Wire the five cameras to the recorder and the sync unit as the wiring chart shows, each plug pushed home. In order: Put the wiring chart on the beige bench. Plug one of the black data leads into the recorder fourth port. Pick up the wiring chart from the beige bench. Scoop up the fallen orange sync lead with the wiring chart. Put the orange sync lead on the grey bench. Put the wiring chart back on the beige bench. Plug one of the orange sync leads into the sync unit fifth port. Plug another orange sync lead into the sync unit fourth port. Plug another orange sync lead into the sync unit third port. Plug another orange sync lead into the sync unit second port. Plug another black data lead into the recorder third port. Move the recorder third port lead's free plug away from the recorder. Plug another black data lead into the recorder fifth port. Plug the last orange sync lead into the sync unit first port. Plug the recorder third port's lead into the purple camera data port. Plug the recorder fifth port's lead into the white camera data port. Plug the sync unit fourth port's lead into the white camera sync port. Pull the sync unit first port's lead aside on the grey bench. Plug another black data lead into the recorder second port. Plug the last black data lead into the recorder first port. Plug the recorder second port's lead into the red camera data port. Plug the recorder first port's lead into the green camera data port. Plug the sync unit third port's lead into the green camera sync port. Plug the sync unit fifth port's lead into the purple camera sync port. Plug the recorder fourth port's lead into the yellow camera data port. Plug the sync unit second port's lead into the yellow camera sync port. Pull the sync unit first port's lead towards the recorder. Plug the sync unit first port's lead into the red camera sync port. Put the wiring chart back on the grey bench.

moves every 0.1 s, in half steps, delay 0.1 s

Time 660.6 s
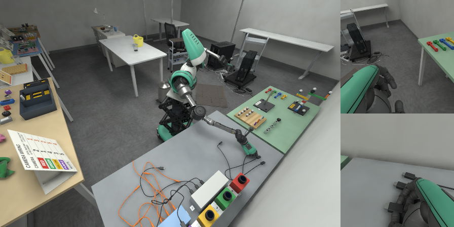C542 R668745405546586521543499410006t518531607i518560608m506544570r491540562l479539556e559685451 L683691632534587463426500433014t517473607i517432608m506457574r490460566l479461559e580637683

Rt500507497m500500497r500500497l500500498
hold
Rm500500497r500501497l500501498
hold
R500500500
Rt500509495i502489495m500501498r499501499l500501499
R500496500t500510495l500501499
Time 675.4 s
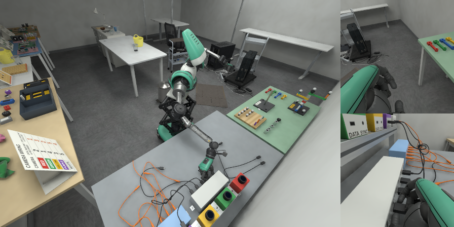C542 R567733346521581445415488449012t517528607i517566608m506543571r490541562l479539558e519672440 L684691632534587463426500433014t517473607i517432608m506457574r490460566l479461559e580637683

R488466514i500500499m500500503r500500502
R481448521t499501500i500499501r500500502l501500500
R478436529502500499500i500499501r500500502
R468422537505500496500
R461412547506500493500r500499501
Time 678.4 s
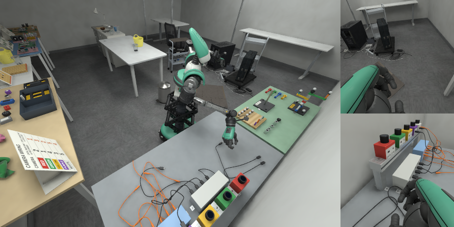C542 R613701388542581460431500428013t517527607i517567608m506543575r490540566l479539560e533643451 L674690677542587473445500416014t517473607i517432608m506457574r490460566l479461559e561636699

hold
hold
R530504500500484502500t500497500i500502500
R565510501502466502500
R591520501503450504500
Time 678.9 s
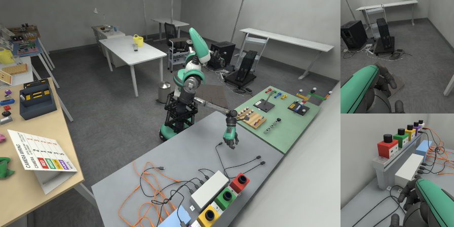C542 R617702388544582463436500423014t517526607i517568608m506543575r490540566l479539560e533643451 L674690677542587473445500416014t517473607i517432608m506457574r490460566l479461559e562637699

R599528500503444504500
R603538500503442504500
R605546499503442504500
R603556502501442504500
R601562502501442504500
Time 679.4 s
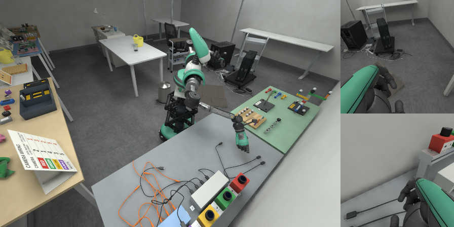C542 R642711389552584489478501402016t517525607i517569608m506543575r490540566l479539560e543651448 L674691677542587473445500416014t517473607i517432608m506457574r490460566l479461559e562637699

R599566500498442502500
R595570499498442502500
R583572500498444502500
R571570500498448502500
R552560499498464500500
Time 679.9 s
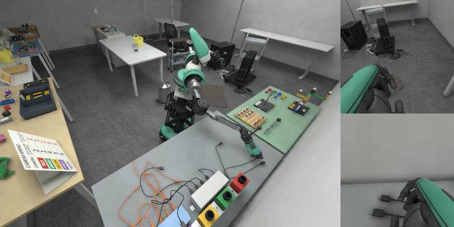C542 R665728390549586514527501404016t517525607i517569608m506543575r490540566l479539560e560666447 L674691677542587473445500416014t517473607i517432608m506457574r490460566l479461559e562637699

R538552501498482500500
R520532501
R508514501
hold
hold
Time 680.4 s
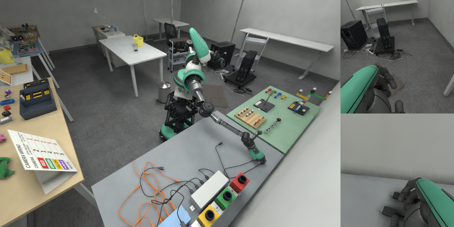C542 R672737390546587519538500408016t517525607i517569608m506543575r490540566l479539560e572675451 L675691677542587473445500416014t517473607i517432608m506457574r490460566l479461559e562637699

hold
hold
hold
R502498498
hold
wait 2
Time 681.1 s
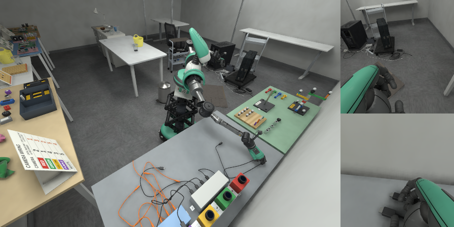C542 R672737390546587519538500408016t517525607i517569608m506543575r490540566l479539560e572675451 L674691677542587473445500416014t517473607i517432608m506457574r490460566l479461559e562637699

hold
R503502504500498500500
R505506505500496500500
R505508507
R505508505500498500500
R505508505500496500500
R507508505
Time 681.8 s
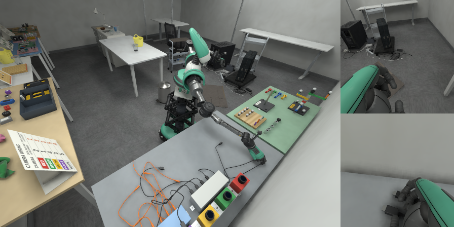C542 R673739391546587520540500408016t517525607i517569608m506543575r490540566l479539560e573676452 L674691677542587473445500416014t517473607i517432608m506457574r490460566l479461559e562637699

R507510505
R505510505500498500500
R503512504
R500510502
R500512502
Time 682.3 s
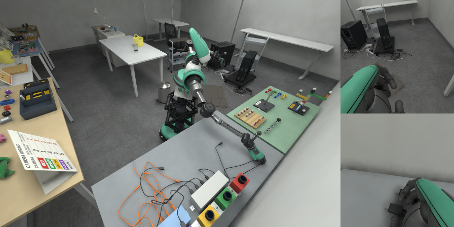C542 R674741393545587521542500409016t517525607i517569608m506543575r490540566l479539560e575678453 L674691677542587473445500416014t517473607i517432608m506457574r490460566l479461559e562637699

R500512500
R500514500
R500512500
R500498502i499501500
hold
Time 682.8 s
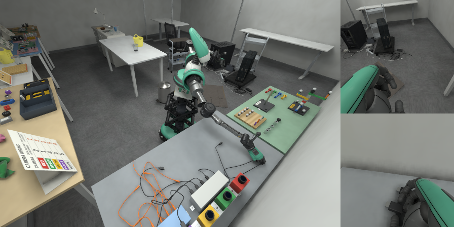C542 R674743393546587521542499409016t517525607i518568607m506543575r490540566l479539560e576679453 L674691677542587473445500416014t517473607i517432608m506457574r490460566l479461559e562636699

Ri499502500
Ri500501500
hold
R500500500
R502500498
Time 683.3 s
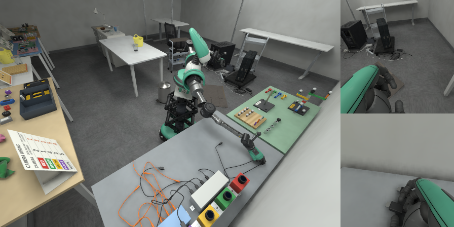C542 R674743393545587521542500409017t517525607i517570608m506543575r490540566l479539560e576679453 L674691677542587473445500416014t517473607i517432608m506457574r490460566l479461559e562637699

R503498493
R505498489i500499500
R505500489
R507500489
R506498487
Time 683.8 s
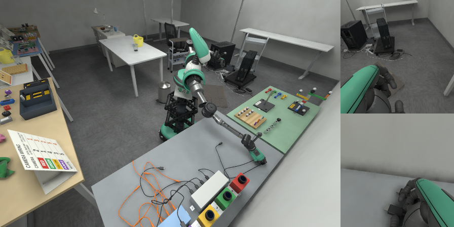C542 R675743391545587521542500409017t517524607i517569607m506543575r490540566l479539560e579680454 L674691677542587473445500416014t517473607i517432608m506457574r490460566l479461559e562637699

R507500489i500501500
R505500489
R503504493
R501506496
R500500500i499501501
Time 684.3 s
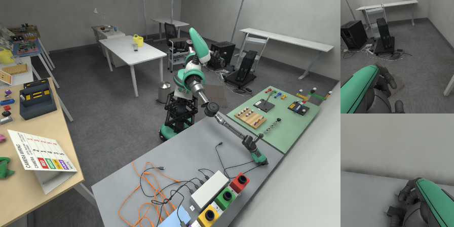C542 R676743389545587521542500409016t517524607i517569607m506543575r490540566l479539560e585680457 L674691677542587473445500416014t517473607i517432608m506457574r490460566l479461559e562637699

hold
Ri499502502
hold
hold
hold
R492488501
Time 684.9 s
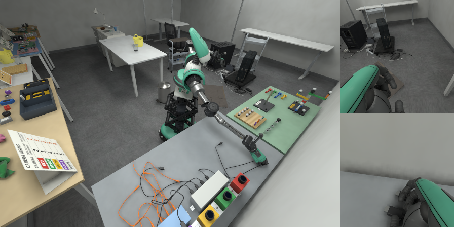C542 R676743389545587521542500409017t517524607i517569608m506543575r490540566l479539560e585680457 L674691677542587473445500416014t517473607i517432608m506457574r490460566l479461559e562637699

R482474505
R475470506
R473476510i500499499
R481486507
hold
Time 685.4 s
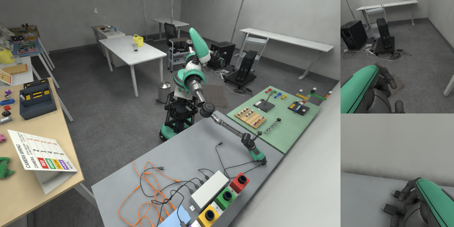C542 R672737390545587521542500409017t517524607i517570608m506543575r490540566l479539560e574677452 L674690677542587473445500416014t517473607i517432608m506457574r490460566l479461559e562637699

hold
hold
R502502502500502498500
R504504501500504498500
R507508503500504500500
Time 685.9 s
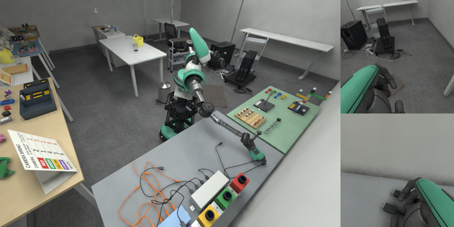C542 R672738390546586521541500409017t517524607i517570608m506543575r490540566l479539560e573676451 L674691677542587473445500416014t517473607i517432608m506457574r490460566l479461559e562637699

R508508501
R508508501500504500500
R508508501
R508508503500504500500
R508508501500504500500
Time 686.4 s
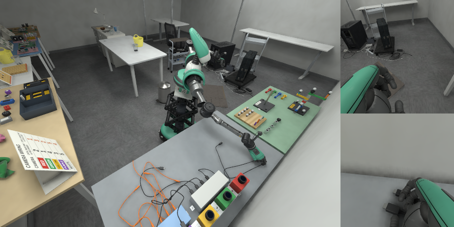C542 R674740390546586520539500408017t517524607i517570608m506543575r490540566l479539560e575677452 L674691677542587473445500416014t517473607i517432608m506457574r490460566l479461559e562637699

R506510501
R506512501
R504512501
R504510499
R500512500
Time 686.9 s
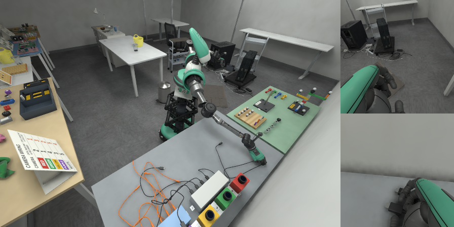C542 R675742391547586519537500407017t517524607i517570608m506543575r490540566l479539560e578679454 L674691677542587473445500416014t517473607i517432608m506457574r490460566l479461559e562637699

R500512500
R500500500
hold
hold
hold
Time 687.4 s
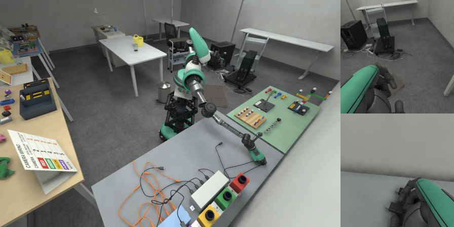C542 R675743391547586518537500407017t517524607i517569608m506543575r490540566l479539560e578680454 L674691677542587473445500416014t517473607i517432608m506457574r490460566l479461559e562637699

hold
hold
R498500500
R497500505
R495500509
R495500511
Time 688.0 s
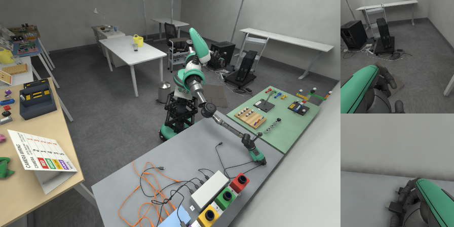C542 R675743391547586519537500407017t517524607i517569608m506543575r490540566l479539560e578679454 L674691677542587473445500416014t517473607i517432608m506457574r490460566l479461559e562637699

R495498511
R495498511
R495502511
R497508507
R498510500
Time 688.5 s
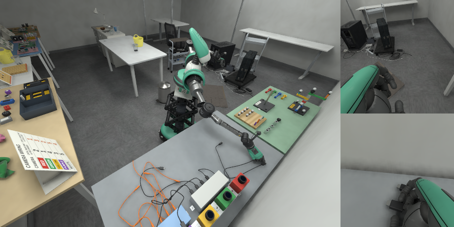C542 R674743394547586519537500407017t517524607i517570608m506543575r490540566l479539560e574678452 L674691677542587473445500416014t517473607i517432608m506457574r490460566l479461559e562637699

R502510500
R500510500
R500510500
R500500500
Rt499500500
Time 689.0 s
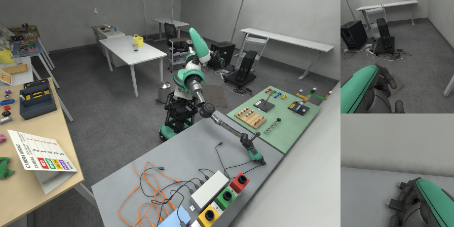C542 R674745394547586519537500407017t518524606i517569607m506543575r490540566l479539560e575679453 L674691677542587473445500416014t517473607i517432608m506457574r490460566l479461559e562636699

hold
hold
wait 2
Rt500501500i500499500
Rt501505500i501495500
R500502502
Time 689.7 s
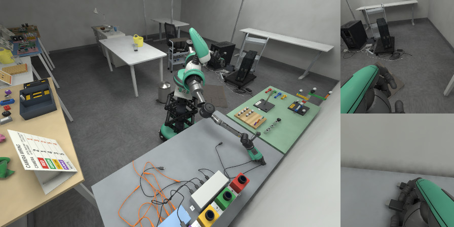C542 R674745394547586519537500407016t517525606i517569608m506543575r490540566l479539560e575679453 L674691677542587473445500416014t517473607i517432608m506457574r490460566l479461559e562637699

Ri500495500
R500504500i500495500
Rt500501500i500499500
Rt500502500i500501500
Rt500503500
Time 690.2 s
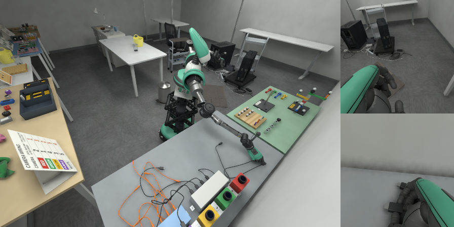C542 R674745394547586519537500407008t518530606i518563608m506543575r490540566l479539560e575679453 L674691677542587473445500416014t517473607i517432608m506457574r490460566l479461559e562636699

Rt500504500
R500504500
Rt499500500
Rt499501499i500497499m500500499l500501499
Rt500504498i501495498m500500497r500500497l500500497
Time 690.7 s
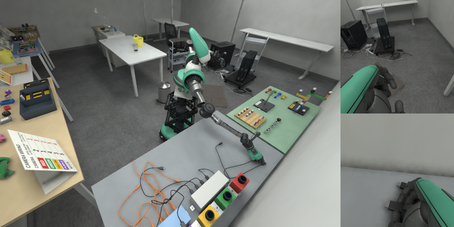C542 R674745394547586519537500407006t518533606i518564607m506543575r490540566l479539560e575679453 L674691677542587473445500416014t517473607i517432608m506457574r490460566l479461559e562637699

Rt500505497i501493497l501500497
R498504500i501495498m500500497r500500497l501500497
Rt500506498i501494498m500500497r500500497l501501497
Rm500500497
R500504500m500500497r500500497l500500498
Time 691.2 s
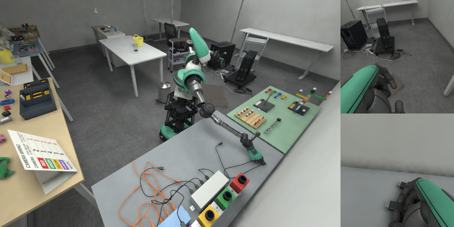C542 R674745394547586519537500407005t518533606i518563607m506543570r490540561l479539556e575679453 L674691677542587473445500416014t517473607i517432608m506457574r490460566l479461559e562637699

Rm500500497r500500497l500500498
hold
Rm500500497r500501497l500501498
hold
hold
R500500500m500501498r499501499l500501499
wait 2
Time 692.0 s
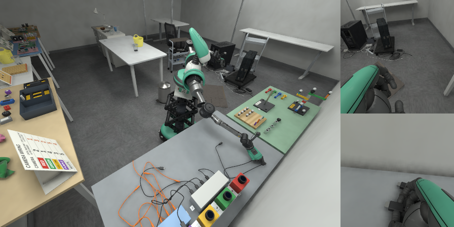C542 R674745394547586519537500407005t518533606i518563607m506544565r490541557l479541552e575679453 L674691677542587473445500416014t517473607i517432608m506457574r490460566l479461559e562637699

Rt500506497i501493497m500501499r500502499l500501499
Rt500505498i501495498r500501499
Rt500502499i500498499r500500499
Rt500499500i500501500m500499501r500499501l500499501
Rt500498500r500499501
Rt500498500i500502500
Rt500497500i500503500
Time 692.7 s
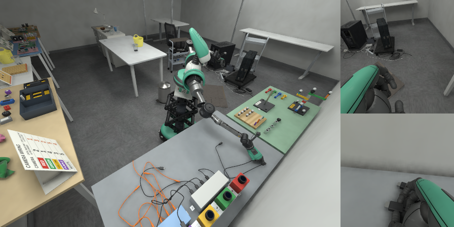C542 R674745394547586519537500407007t518532606i518563607m506544564r490542556l478541552e575679453 L674691677542587473445500416014t517473607i517432608m506457574r490460566l479461559e562637699

Rt499493501i499506500m500500501r500500501l501500501
Rt499492501i499507500m500499505r500499504l501499504
Rt498492501i498507501m500500506
Ri499502501m500500506r500499507l500499502
Ri500499501m500500506l500500502
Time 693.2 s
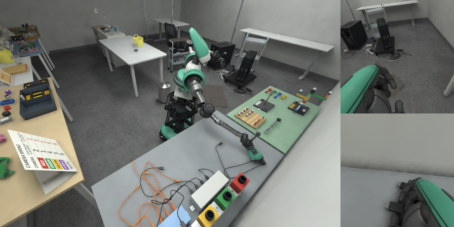C542 R674745394547586519537500407018t518524606i517571607m506543568r490541560l478540555e575679453 L674691677542587473445500416014t517473607i517432608m506457574r490460566l479461559e562637699

Rt499502500i500498500r500500504l501499504
Rt500506499i501496499m500500501r500501500l501500502
R500496500t500509498i501494498m500500497r500500497l501500498
R497486496t500508498r500500497l501500497
R493468479t500497501i500502501m500500502r500500502l500500502
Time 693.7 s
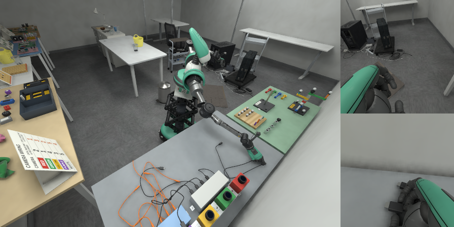C542 R674745394546587519537500407013t517527606i518567607m506543572r490541564l479540557e575679453 L674691677542587473445500416014t517473607i517432608m506457574r490460566l479461559e562637699

R485460464i499504502r500500502l500499503
R488468469r500500502
Rr500500501l500500501
Ri500501500l500500501
R500500500r500500501
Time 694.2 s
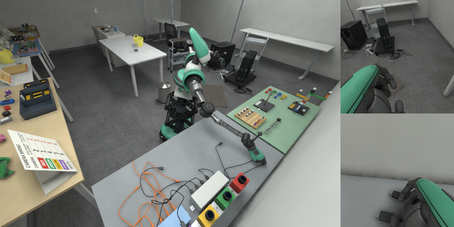C542 R672738389547586519537500407017t517524607i517569608m506543574r490540565l479539559e574677452 L674690677542587473445500416014t517473607i517432608m506457574r490460566l479461559e562637699

hold
hold
hold
R498500498
hold
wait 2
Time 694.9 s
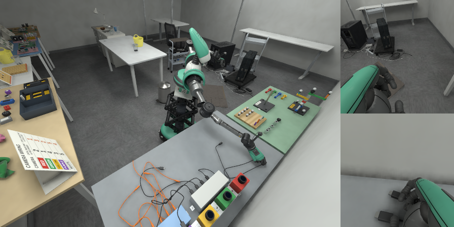C542 R672738388547586519537500407017t517524607i517570608m506543574r490540566l479539560e574677452 L674691677542587473445500416014t517473607i517432608m506457574r490460566l479461559e562637699

hold
R501502504500496500500
R503504508500492500500
R505504509500490500500
R505504509500492500500
R503506510500492500500
R506506511500490500500
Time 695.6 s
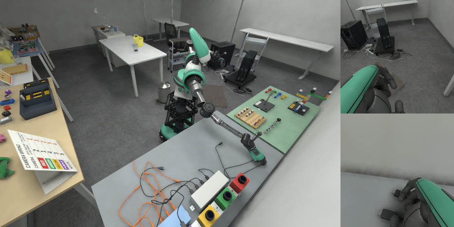C542 R672739390545587521542500409017t517524607i517570608m506543574r490540566l479539560e575678452 L674691677542587473445500416014t517473607i517432608m506457574r490460566l479461559e562637699

R506506511500490500500
R505506509500492500500
R503508508
R503508506500498500500
R503510506
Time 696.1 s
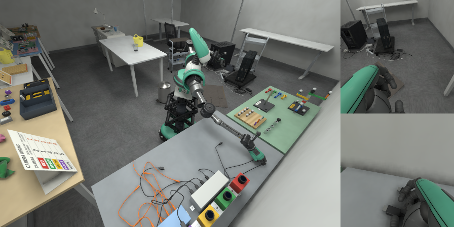C542 R674741392544587524548500412017t517524607i517570608m506543574r490540566l479539560e576679453 L674691677542587473445500416014t517473607i517432608m506457574r490460566l479461559e562637699

R501510504
R500512502
R500512500
R500512500
R500512500
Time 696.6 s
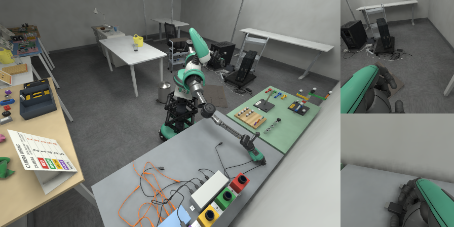C542 R674744393544587524549500413017t517524607i517570608m506543574r490540566l479539560e577681454 L674691677542587473445500416014t517473607i517432608m506457574r490460566l479461559e562637699

R500512500
R500498500
R500498500
Rt499500500
hold
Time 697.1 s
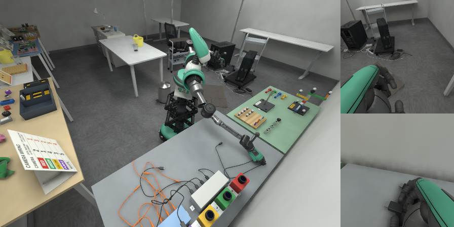C542 R674744393544587524549500413017t517524607i517570608m506543574r490540566l479539560e577681454 L674691677542587473445500416014t517473607i517432608m506457574r490460566l479461559e562637699

hold
hold
Rt500503500i500497500
Rt501505500i501495500
hold
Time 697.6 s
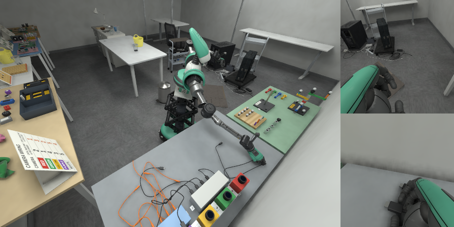C542 R674745393544587524549500413016t517525606i517568608m506543574r490540566l479539560e577681454 L674691677542587473445500416014t517473607i517432608m506457574r490460566l479461559e562637699

Ri500495500
R500500500t500502500i500495500
Ri500495500
Rt500502500i501495500
Rt500503500i500497500
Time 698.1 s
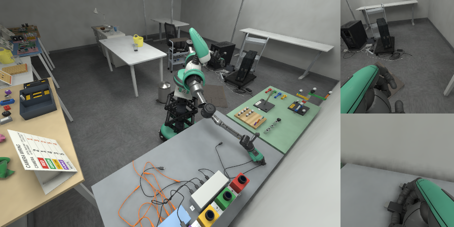C542 R674745393544587524549500413007t518530607i518561608m506543574r490540566l479539560e578681455 L674691677542587473445500416014t517473607i517432608m506457574r490460566l479461559e562637699

R500502500t500501499i500498499
R500504500t500503498i500496497m500500497r500500498l500501498
R500506500t500506497i501494496r500500497l501500497
R500504500500500502500m500500497
Rt500506497i501492497m500500497r500500497l501501497
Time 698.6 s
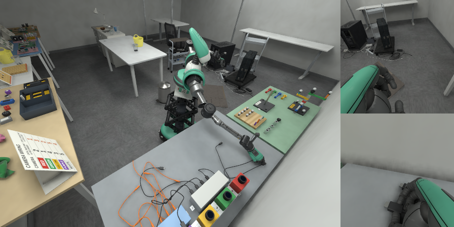C542 R674745393544586524549500413006t518531606i518560607m507543572r490540564l479539557e578681455 L674691677542587473445500416014t517473607i517432608m506457574r490460566l479461559e562637699

R500504500m500500497r500500497l501500498
Rm500500497l500500498
Rm500500497r500500497l500500498
hold
Rm500500497r500501497l500501498
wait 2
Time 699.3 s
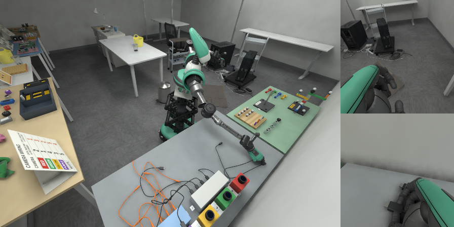C542 R674745393543587524549500413005t518532606i518560608m507544566r491541558l479540553e578681455 L674691677542587473445500416014t517473607i517432608m506457574r490460566l479461559e562637699

R500498500t500507497i502491496m500501498r499501499l500501499
R500496500t500509496i502490495r499501499
R500490500i502489494l500501499
R498480500500502500500t500507496i501490495m500501499r500501499l500501499
R492464501500508500500t500504498i501493497
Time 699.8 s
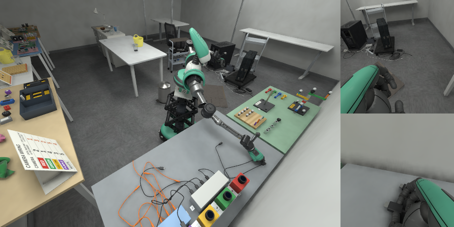C542 R674744393543587524549500413006t518532607i518560608m507545563r490542557l478541552e578681454 L675691676542587473445500416014t517473607i517432608m506457574r490460566l479461559e562637699

R482454501500516500500t500503498i501494497r500501499
R467452499500528500500
R451456499500536500500t500504498i501493497
R433462499500538498500t500505497i502492496
R421468497502540498500t500506496i502491495
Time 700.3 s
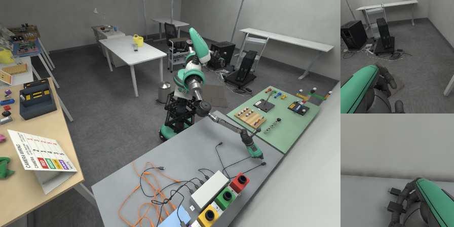C542 R667733393547587514530500405006t518532607i518560608m507545563r490543556l478542551e565672449 L674691677542587473445500416014t517473607i517432608m506457574r490460566l479461559e562637699

R408474495502540500500t500507496i502490495
R400480494502540500500t500508496i501489494
R392486491502538500500i502489494
R385490490502538500500t500509496
R383494488502538502500t500509495
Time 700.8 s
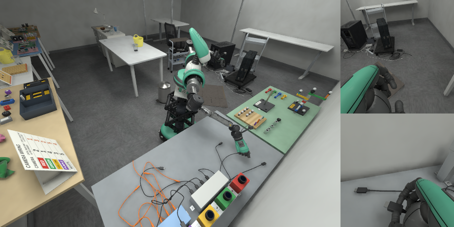C542 R643728391551586498497500400006t518532607i518560608m507545563r490543556l478542551e548656447 L674691677542587473445500416014t517473607i517432608m506457574r490460566l479461559e562637699

R385498488500536502500
R387500486500534500500e456452516
R385504484502534500500
R386506482502536500500
R386508482500536502500
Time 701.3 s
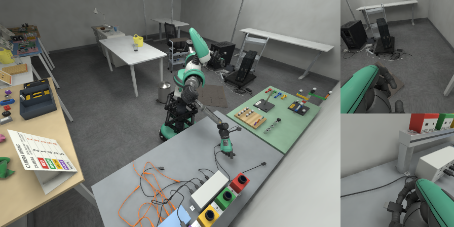C542 R614728387548586483467500406006t518532606i519560609m507545563r490543556l478542551e537642450 L674691677542587473445500416014t517473607i517432608m506457574r490460566l479461559e562636699

R388508482500536502500
R390510479500536500500t501507496i501490494
R393512475500538500500t501506497i501491495
R397514472500538500500t500505498i500492496
R405514469500540502500t500504498i501493496
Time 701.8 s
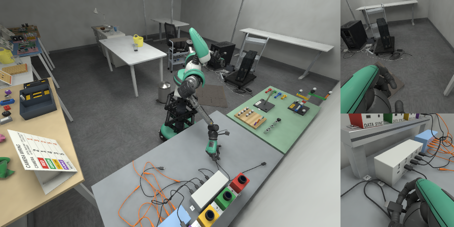C542 R587730381541586469439500421006t519532607i519560608m507545563r490543556l478542551e531635454 L674691677542587473445500416014t517473607i517432608m506457574r490460566l479461559e562636699

R415514468500540502500t499503498i500494497
R430516463500540500500
R442516460500536500500i501494497
R461514455500526500500
R476510457500514502500
